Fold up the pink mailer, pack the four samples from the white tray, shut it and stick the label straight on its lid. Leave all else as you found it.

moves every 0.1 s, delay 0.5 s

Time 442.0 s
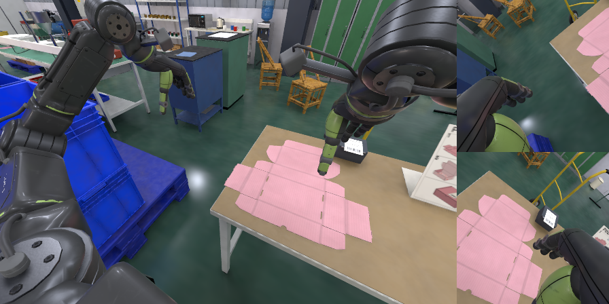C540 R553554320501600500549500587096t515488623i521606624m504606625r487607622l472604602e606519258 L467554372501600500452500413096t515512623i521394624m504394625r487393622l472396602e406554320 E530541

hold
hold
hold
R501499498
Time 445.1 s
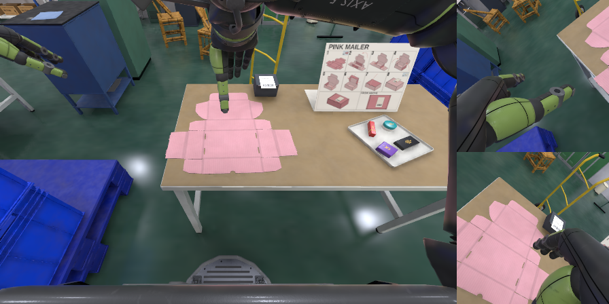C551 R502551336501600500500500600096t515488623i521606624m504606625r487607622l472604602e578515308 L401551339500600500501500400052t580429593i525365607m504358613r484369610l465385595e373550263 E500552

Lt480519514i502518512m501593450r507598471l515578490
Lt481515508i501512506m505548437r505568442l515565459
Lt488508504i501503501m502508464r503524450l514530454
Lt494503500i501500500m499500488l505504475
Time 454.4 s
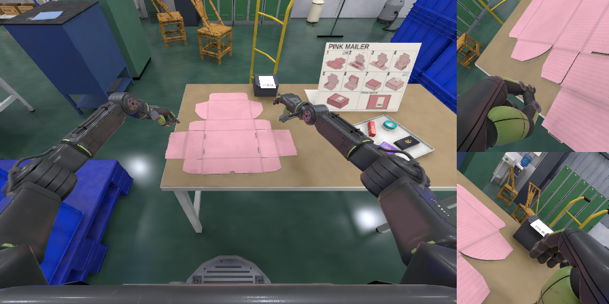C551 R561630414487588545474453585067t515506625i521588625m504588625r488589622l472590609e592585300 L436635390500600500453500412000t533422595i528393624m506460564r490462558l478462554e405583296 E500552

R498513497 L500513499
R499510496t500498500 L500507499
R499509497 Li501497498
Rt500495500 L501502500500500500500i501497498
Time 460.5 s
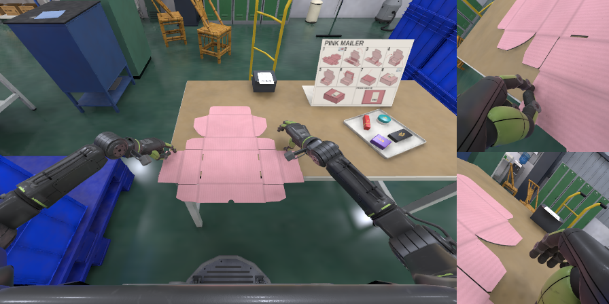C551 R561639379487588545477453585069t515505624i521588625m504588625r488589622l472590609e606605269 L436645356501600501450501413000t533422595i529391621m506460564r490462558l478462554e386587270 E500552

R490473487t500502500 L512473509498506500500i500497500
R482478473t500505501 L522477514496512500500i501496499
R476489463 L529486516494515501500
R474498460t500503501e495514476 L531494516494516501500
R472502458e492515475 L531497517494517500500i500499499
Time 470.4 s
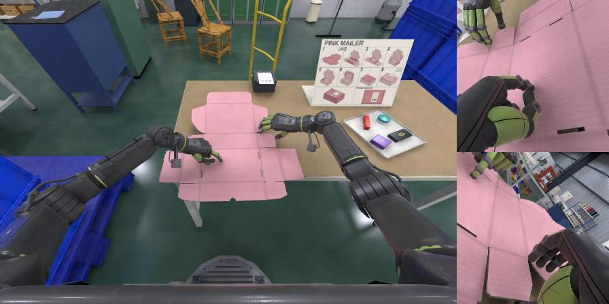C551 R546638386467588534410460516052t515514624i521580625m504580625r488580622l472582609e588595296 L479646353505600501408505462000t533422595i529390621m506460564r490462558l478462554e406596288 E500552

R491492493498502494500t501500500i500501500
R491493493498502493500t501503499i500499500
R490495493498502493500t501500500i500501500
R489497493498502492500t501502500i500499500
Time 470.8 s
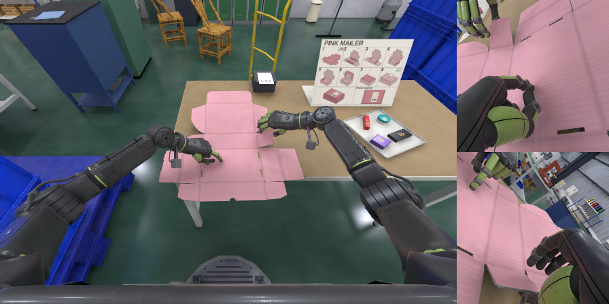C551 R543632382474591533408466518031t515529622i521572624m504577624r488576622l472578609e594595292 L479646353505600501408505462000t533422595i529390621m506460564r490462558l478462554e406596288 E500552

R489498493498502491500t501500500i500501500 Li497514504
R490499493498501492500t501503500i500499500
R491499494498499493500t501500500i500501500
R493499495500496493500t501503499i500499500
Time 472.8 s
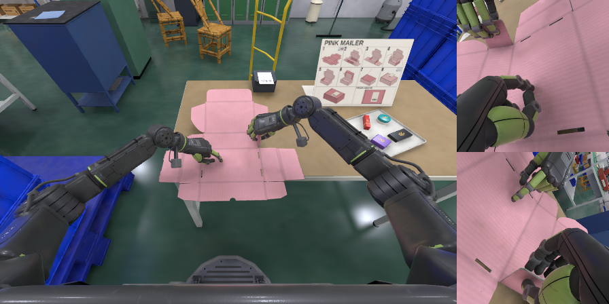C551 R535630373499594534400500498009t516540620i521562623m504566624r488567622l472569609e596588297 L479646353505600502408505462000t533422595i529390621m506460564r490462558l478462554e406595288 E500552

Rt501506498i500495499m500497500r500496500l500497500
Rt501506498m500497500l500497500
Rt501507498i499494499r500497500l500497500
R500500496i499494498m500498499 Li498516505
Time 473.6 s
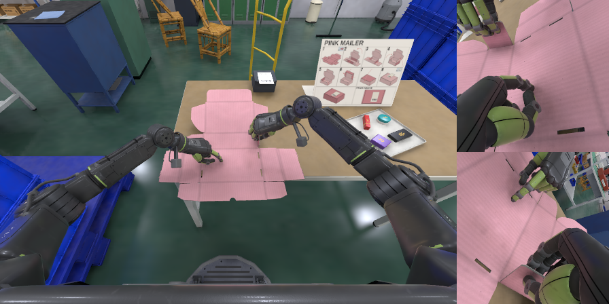C551 R535630373499594534400500498000t516544620i521558624m504559624r488559622l472560609e596588297 L479646353505600502408505462000t533422595i529390621m506460564r490462558l478462554e406595288 E500552

R494516479498511497500i500492497m500497500l500499500
R491517484498515497500t503511496
R491514490498516497500r500499500
R491512494497517497500t504511496i500491497
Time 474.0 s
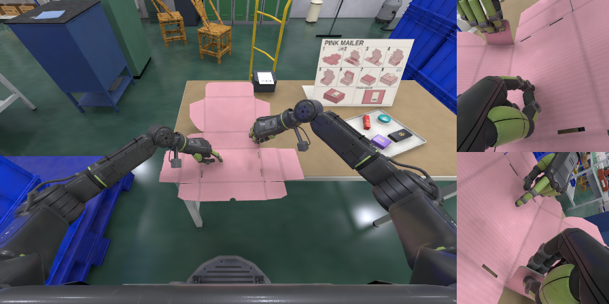C551 R535631367500594535400500498000t515544621i520557624m504558624r488558621l472558609e600590293 L479646353505600502408505462000t533422595i529390622m506460564r490462558l478462554e406595288 E500552

R491511497497517498500m500497499
R492510498497516498500
R494508498497513498500
R495506498498509499500
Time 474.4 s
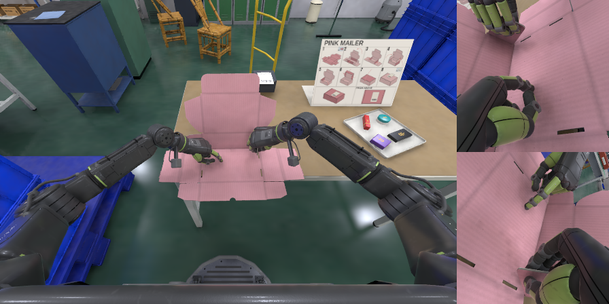C551 R533636362508594533401504515000t514544621i520557624m504558624r488557621l472558609e602593289 L479646354505600502408505462000t533422595i528390622m506460564r490462558l478462554e406595288 E500552

Rt503512495i500490497l500499500 Li498515503
hold
hold
R499506498499500499500t503510496i500492497 Li498516504
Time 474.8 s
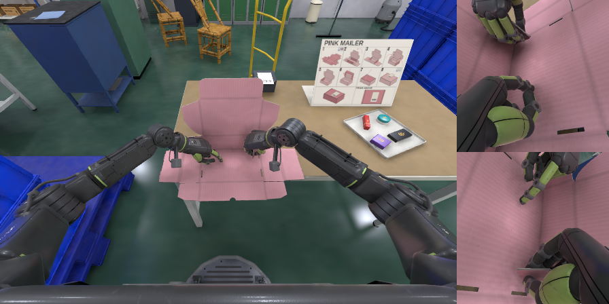C551 R530639361518595527408507538000t516544621i520557625m504557624r488557622l472557609e598596290 L479646354505600502408505462000t533422595i528390622m506460564r490462558l478462554e406595288 E500552

R499510498499500498500t503509497m500498500 Li498517504
R499513499498501497500t502508497i500493497m500499500r500498499
R499515499498501496500t501507497i500494498
R500518499498501496500 Li498518505
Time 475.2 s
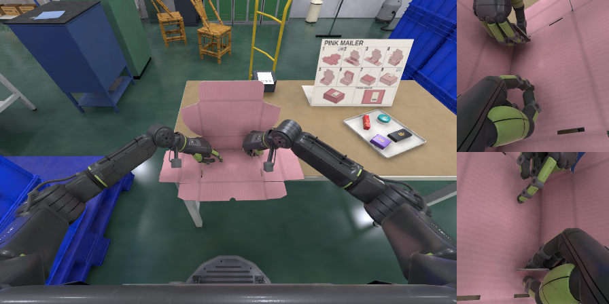C551 R529640361520595525410508543000t516544622i521557625m504557624r488557622l472556609e596597290 L479646354505600501408505462000t533422595i529390621m506460564r490462558l478462554e406596288 E500552

R501520499497501496500t500506498i500497499m500499499l499500500
R502521499
Ri500500501r500501500 Li499517505
R505518498496501496500
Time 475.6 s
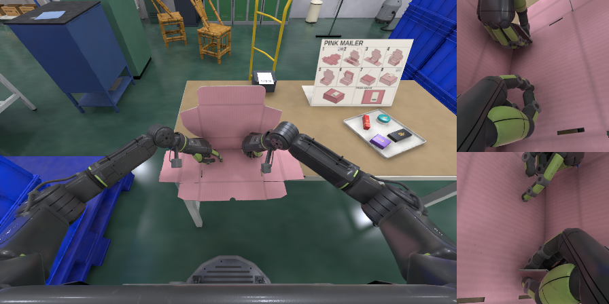C551 R528642361523594525411510544000t516542622i521556624m504556625r488556621l473555609e595598290 L479646354505600502408505462000t533422595i528390621m506460564r490462558l478462554e406596288 E500552

R505516497495501495500 Li499518505
R505515498495501495500
R504514498495501495500 Li499518505
Li499518505
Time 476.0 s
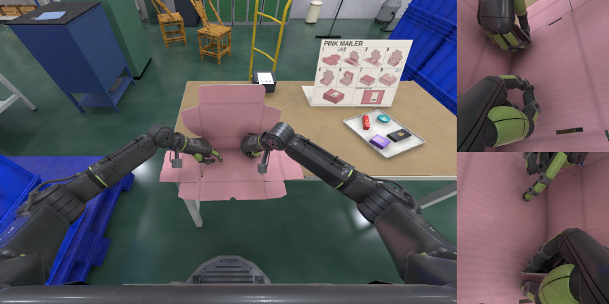C551 R527643362525594525411512545000t516538624i520551622m504555624r488555621l473554609e593598292 L479646354504600502408505462000t533422595i528389621m506460564r490462558l478462554e407596289 E500552

hold
Li499518505
hold
L496508498
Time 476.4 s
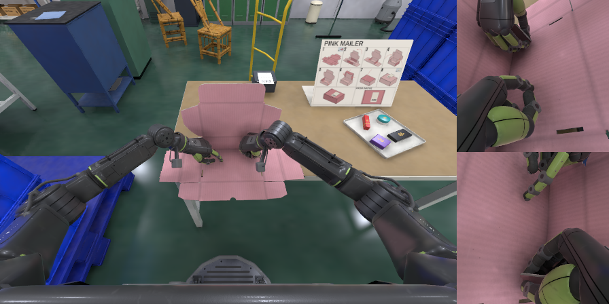C551 R528643361529593522412516546001t515538624i520552622m504555624r488556621l473554609e592598293 L479646354504600502408505462000t533422595i528389621m506460564r490462558l478462554e407596289 E500552

L496497498
L497484496498500505500i499518504
L501475490499495503500
L506472483500489501500i500496499
L507483477501485500500i501489498
L508493474501483500500i501488498
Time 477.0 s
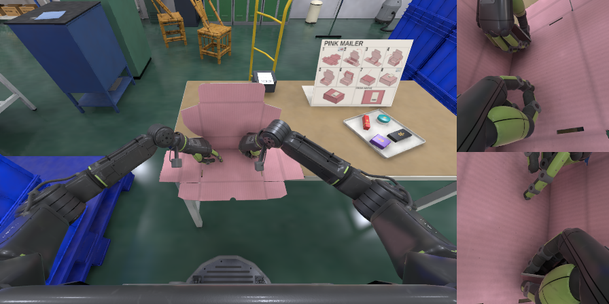C551 R527643361530593521413517546001t515538623i520552622m504555624r488556621l473554609e591598293 L479645354504600501408504462000t533422595i529391622m506460564r490462558l478462554e406595289 E500552

L509499472501482499500i501489497
L510499472501482499500
L509499472501482499500i500496498
L509499473501482499500
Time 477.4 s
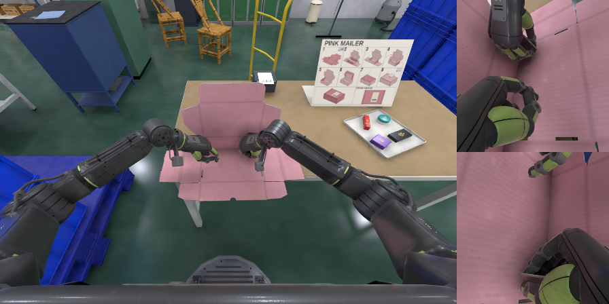C551 R528643361530593521413517546000t515538624i520551622m504555624r488556621l473554609e591598293 L480636348501600501413502452000t533422595i528404625m506460564r490462558l478462554e403593288 E500552

L509500472501481499500
L510500472501481499500
L512501472503482498500
L514503471505483498500
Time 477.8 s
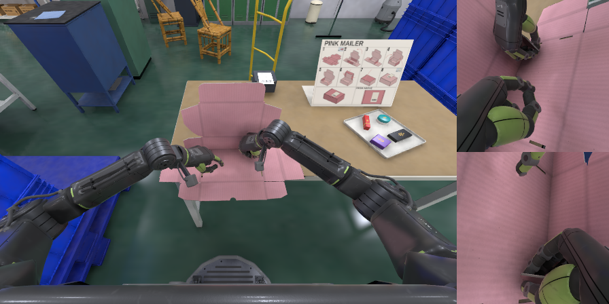C551 R528643361530593521413517546001t515538624i520551622m504555624r488556621l473554609e591598293 L484635336502600504429504430000t533422595i529391622m506460564r490462558l478462554e400597280 E500552

L517506469508485497500
L521509469511487496500
L523512470514490497500e522522465
L524513471515492497500e520517465
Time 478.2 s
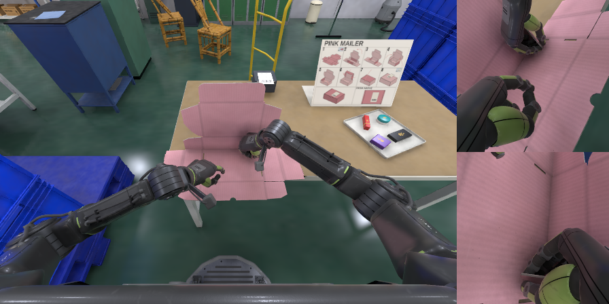C551 R528643361530593521413517546001t515538624i520551622m504555624r488556621l473554609e591598293 L487635323503600507452508413000t533422595i529390621m506460564r490462558l478462554e403606273 E500552

L524515472516492496500e520515464
L523517474517493496500e519512467
L520527481517496496500e512507476
L515538490516499496500e505502487
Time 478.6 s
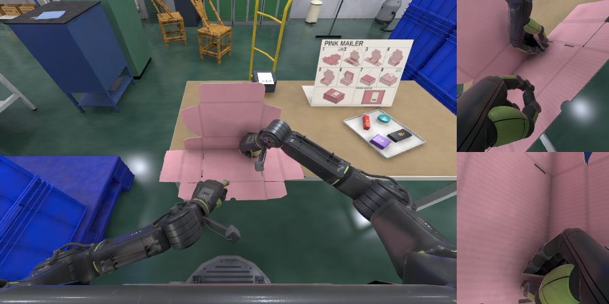C551 R528643361530593521413517546001t515538624i520551622m504555624r488556621l473554609e591598293 L495638310506597522472523407000t533422595i529390621m506460564r490462558l478462554e413617260 E500552

L508546499515503497500e501500498
L504546509514505497500e501500507
L501526527508504498500
L500500539500503500500
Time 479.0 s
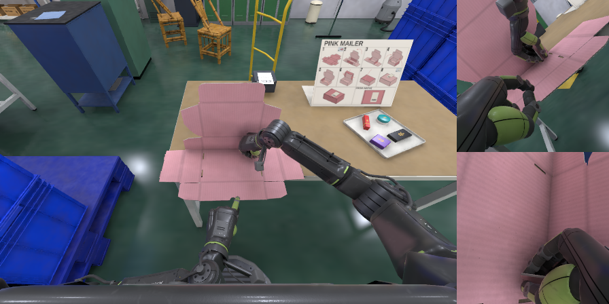C551 R527643362530593521413517546001t515538624i520552622m504555624r488556621l473555609e591598294 L507647298509587549485550415000t533422595i529390621m506460564r490462558l478462554e422624243 E500552

L499480528494503501500
L498470509491504502500
L497464505490505503500e486493513
L496463509488506503500i500496498e488492521
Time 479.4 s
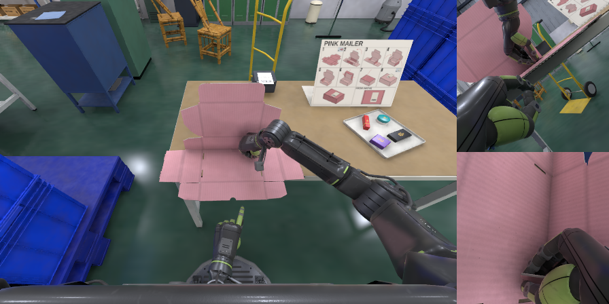C551 R528643362530593521413517546001t515538624i520552622m504555624r488556621l473555609e591598294 L509663300514576564483565426000t533422595i529390621m506460564r490462558l478462554e423625243 E500552

L496465516487506504500i500495498e491490528
L496469522487507505500i500493498e495488535
L497474527486506505500i500493498e499486540
L498479531486505506500i500492497
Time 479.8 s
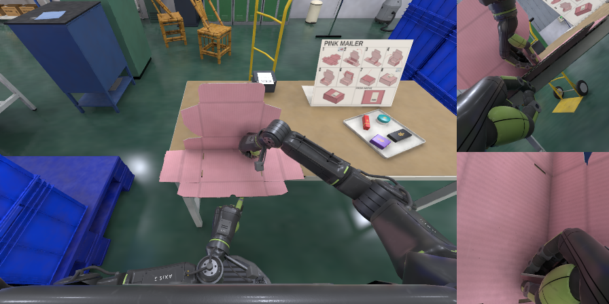C551 R527643361530593521413517546001t515538624i520551622m504555624r488556621l473555609e591598293 L509655309516582556478558422000t533422595i529394623m506460564r490462558l478462554e420623249 E500552

L499487535485503506500i500492497
R505514497498500498500 L499495536486501506500i500488495
L499503531490500504500i499489496
L499508523494499502500i499488496
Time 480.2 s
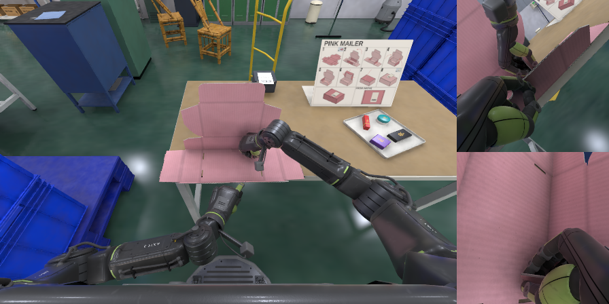C551 R528643361530593521413517546001t515538624i520551622m504555624r488556621l473555609e591598294 L507642315514592537466539415000t533422595i529395623m506460564r490462558l478462554e416619261 E500552

L499508513i499491496
L498505506
L498494496502498501500i498488495
L495481487504499500500
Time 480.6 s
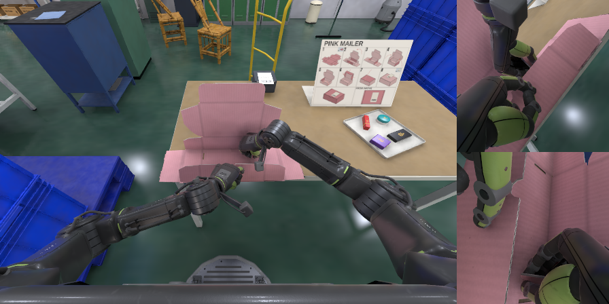C551 R528643361530593521413517546001t515538624i520552622m504555624r488556621l473555609e591598293 L506638328507598517460518410000t533422595i529393622m506460564r490462558l478462554e419613278 E500552

L481475486502505500500i498493497e475488499
L465474493500511501500i499496498e455473500
L455476499498514502500i500503501e445462497
L453478502496515502500i501508504
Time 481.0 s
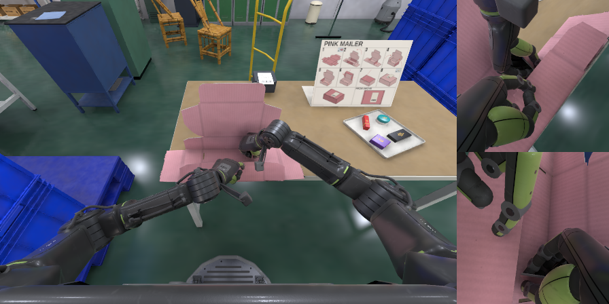C551 R528643362530593521413518546000t515538624i520552622m504555624r488556621l473555609e591598294 L506637330508598516459518410000t533422595i530387620m506460564r490462558l478462554e420611280 E500552

L452480505496516502500i501509504
L451483508497516502500
L452490515498516501500
L453497523498515500500
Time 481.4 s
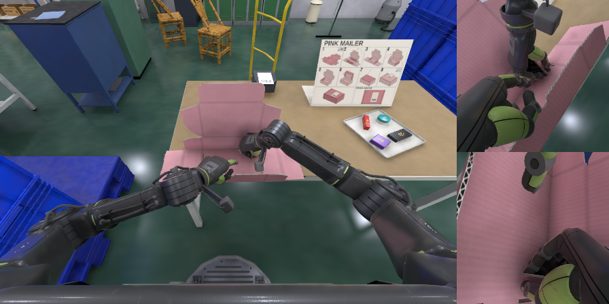C551 R528643361530593521413518546000t515538624i520552622m504555624r488556621l473555609e591598293 L496627326510598517450520416000t533422595i528380617m506460564r490462558l478462554e409606279 E500552

L454501527499514500500
L456502528500514500500
L463502524500512500500
L472502519500509500500
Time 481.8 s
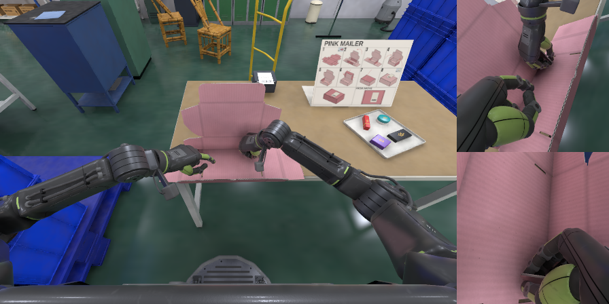C551 R528643361530593522413518546000t515538624i520551622m504555624r488556621l473555609e591598293 L472619329510599510428515432000t533422595i529390621m506460564r490462558l478462554e383581271 E500552

L486501510500505500500
L497500503500502500500
hold
hold
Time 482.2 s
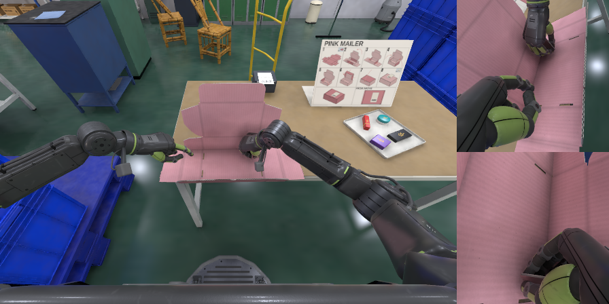C551 R528643361530593522413518546000t515538624i520551622m504555624r488556621l473555609e592598293 L454620339512599508417514446000t533422595i529390621m506460564r490462558l478462554e379573268 E500552

hold
hold
L502500500
L502501501
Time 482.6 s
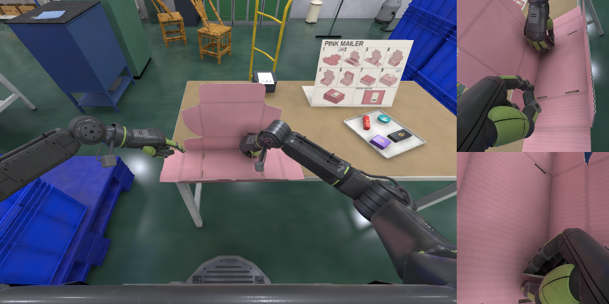C551 R528643361530593522413518546001t515538624i520551622m504555624r488556621l473555609e592598293 L449620343513599507414515451000t533422595i529390621m506460564r490462558l478462554e379573268 E500552

L502501501
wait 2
Lt500501501
Lt499511512i497501501m500500501
Lt495535527i492502502m500499504r500500502l500500501
Lt490561530i491503502m500498507r500499505l500500503
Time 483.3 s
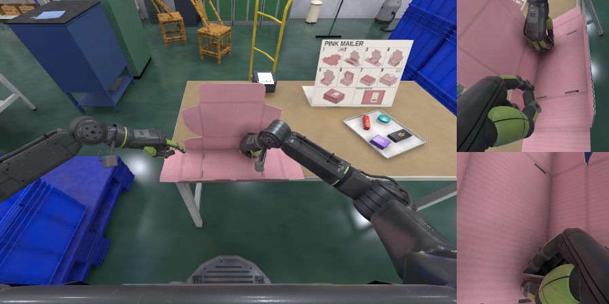C551 R528643361530593522413518546001t515538624i520551622m504555624r488556621l473555609e592598293 L449621343513599507414514451000t533422595i529390621m506460564r490462558l478462554e379573268 E500552

Lt487568518i492504502m501499506l501500503
Lt487552504i494503501m500497506l500499504
Lt491532496m500498504r500498504l500499503
Lt495517496l500499502
hold
L499502504500501500500
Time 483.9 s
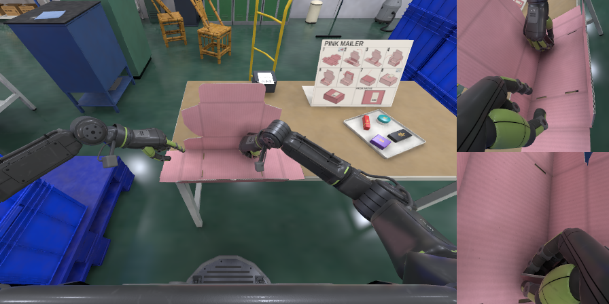C551 R528643361530593522413518546001t515538624i520551622m504555624r488556621l473555609e592598293 L449621343513599507414514451014t529454621i522391623m506459568r490462561l478462555e379573268 E500552

L494509513500504500500
L488517522500507499500
L482523530501510498500
L480525535501511498500
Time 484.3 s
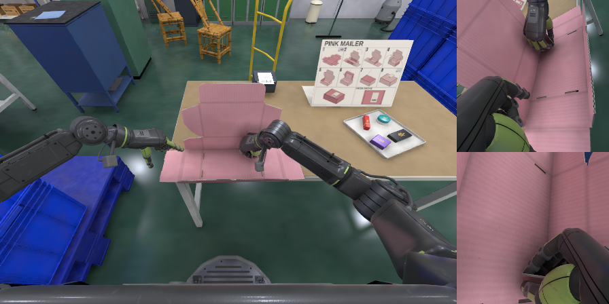C551 R528643361530593522413518546001t515538624i520551622m504555624r488556621l473555609e592598293 L449621343513599507414514451068t516509624i516394624m506457574r490460566l478461559e379573268 E500552

L484523536501511499500
L490518535501510500500
L495513534501508500500
L502510531501506501500
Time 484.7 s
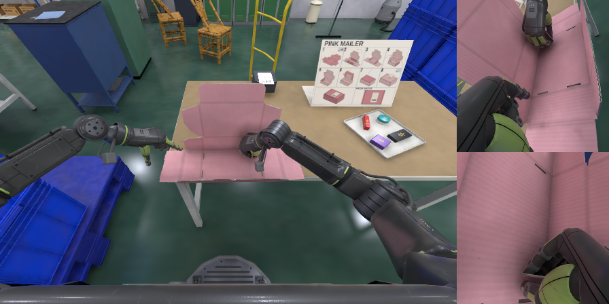C551 R528643361530593522413518546001t515538624i520551622m504555624r488556621l473555609e592598293 L446625348514599506411515456072t515512623i516394624m506457574r490460566l479461560e381576272 E500552

L511506527
L519502519
L526500505
L525499491500498500500e491504491
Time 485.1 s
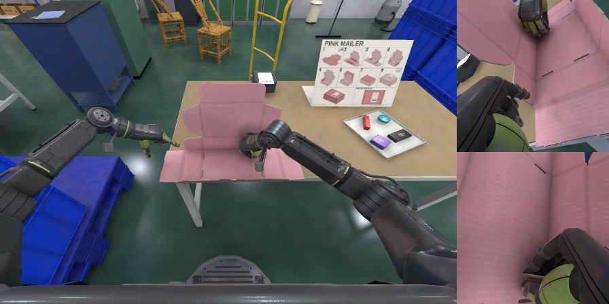C551 R528643361530593522413518546001t515538624i520551622m504555624r488556621l473555609e592598293 L439635363517598504406518472072t515512623i516394624m506457574r490460566l479461560e393583285 E500552

L515499476500495500500e474504477
L508498467500493500500
L512498465500492500500
L520498468500491500500
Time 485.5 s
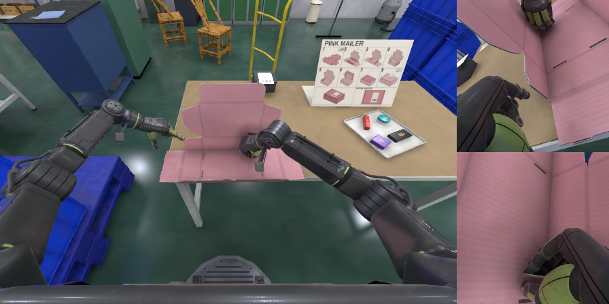C551 R528643361530593522413517546001t515538624i520551622m504555624r488556621l473555609e591598293 L444638374517598504404518477072t515512623i516394624m506457574r490460566l479461560e407584297 E500552

L527498474500491500500
L532499480499490500500
L533500487499486500500
L531500492499483500500
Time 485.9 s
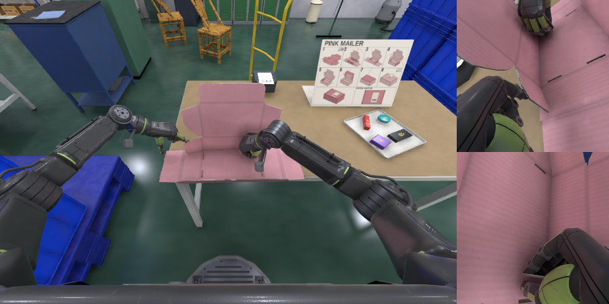C551 R528643361530593522413518546001t515538624i520551622m504555624r488556621l473554609e591598293 L450638365517598505406517471072t515512623i515394624m506457574r490460566l479461560e398585288 E500552

L530500497500483499500
L528500501500482499500
L526500505500482500500i501498499
L523500510500482500500
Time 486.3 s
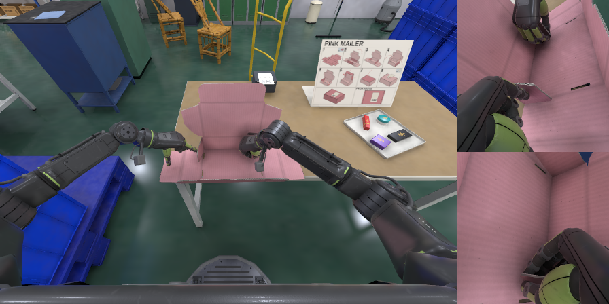C551 R528643361530593522413518546001t515538624i520551622m504555624r488556621l473554609e592598293 L461637354515599508411517458071t515512623i515395624m506457574r490460566l479461560e391585280 E500552

L521500514500481500500
L516500513500484500500i500495498
L509500507500491500500
L501494501500499501500i499493497
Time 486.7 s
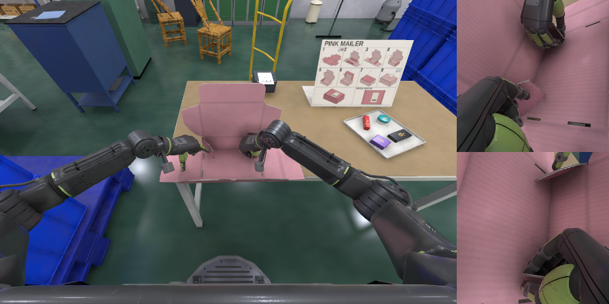C551 R528643361530593522413518546001t515538624i520551622m504555624r488556621l473554609e592598293 L473638353513598511425517436071t515512623i515396624m506457574r490460566l479461560e393588281 E500552

L495480497501505501500i499491496e488485504
L491467493500508501500i499491496
L488464489499507501500
L484469484497503502500i500496498
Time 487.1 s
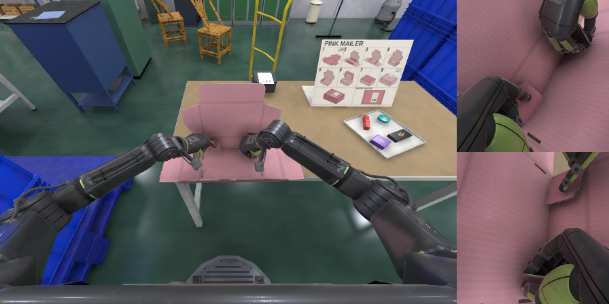C551 R528643361530593522413518546001t515538624i520551622m504555624r488556621l473555609e591598293 L482638357511598514444518419070t515513623i516399625m506457574r490460566l479461560e403596284 E500552

L477481477494495503500i500499500
L473492472492489505500i501500500
L472497468491488506500i500499500
L475500464492490505500
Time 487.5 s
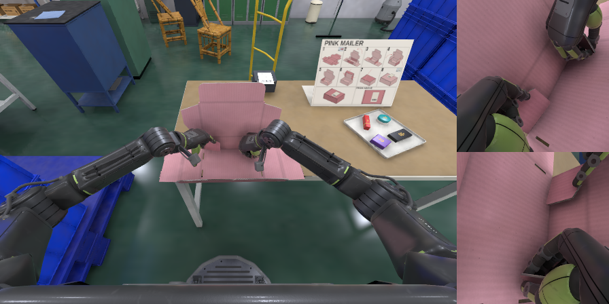C551 R528643361530593521413518546001t515538624i520551622m504555624r488556621l473555609e591598293 L480629356510598514441518421072t515513623i515395624m506457574r490460566l479461560e399591285 E500552

L482505458494495504500
L488508454496500503500i500501500
L492510453497503502500
L494513455498504501500
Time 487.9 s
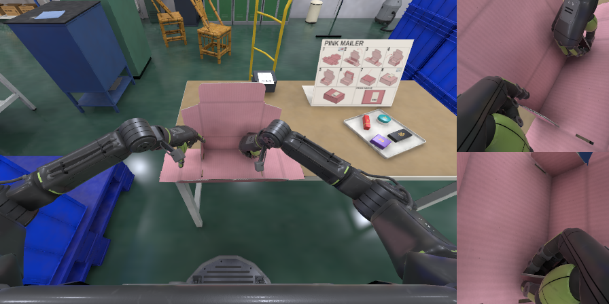C551 R528643361530593522413518546001t515538624i520551622m504555624r488556621l473555609e591598293 L470620347506600507445509417072t515513623i515394624m506457574r490460566l479461560e391584281 E500552

L496517460498504501500
L497523468498504501500
L499530485
L500528502499500500500
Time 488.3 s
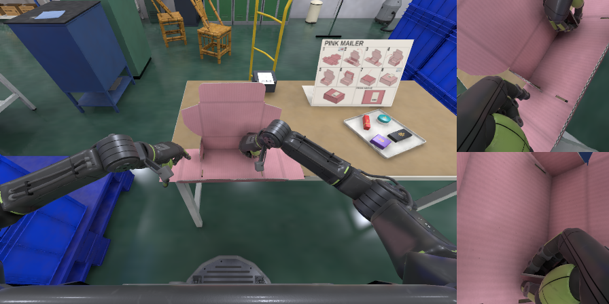C551 R528643361530593522413518546001t515538624i520551622m504555624r488556621l473555609e591598293 L461622328500600500452499413072t515513623i515396624m506457574r490460566l479461560e382580271 E500552

L499509520499497501500
L500492530498494501500e509505519
L506487533496491502500e514508529
L515488530496489503500i500494498
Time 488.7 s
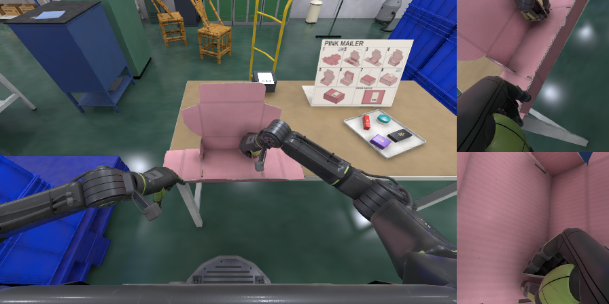C551 R528643361530593522413518546001t515538624i520551622m504555624r488556621l473555609e592598293 L459630311498600497447497415070t515513623i515399625m506457574r490460566l479461560e377577259 E500552

L524488524496488503500
L529488516496488502500i500491497
L533490508496491501500i500492497
L534493500497494501500
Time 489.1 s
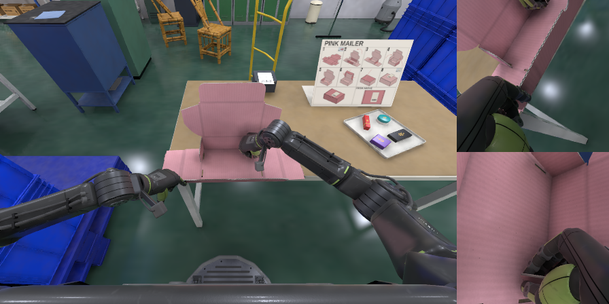C551 R528643361530593521413518546001t515538624i520551622m504555624r488556621l473555609e592598293 L458635317498600495450495414070t515513623i515399625m506457574r490460566l479461560e379581262 E500552

L532497492499497501500
L529501487
L524504485
L519507484
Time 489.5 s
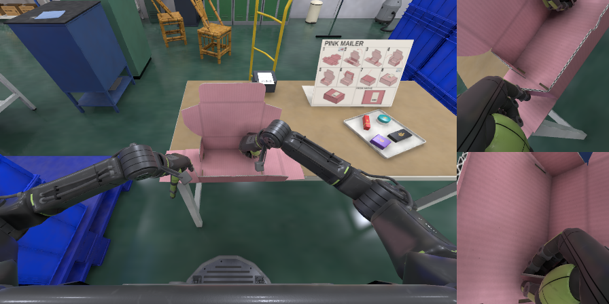C551 R528643361530593521413518546001t515538624i520551622m504555624r488556621l473555609e592598293 L466630327496599488466487407071t515513623i515396624m506457574r490460566l479461560e391588278 E500552

L515510482i501499500
L511510484
L506505492i501500500
L501499500502499499500i501502501
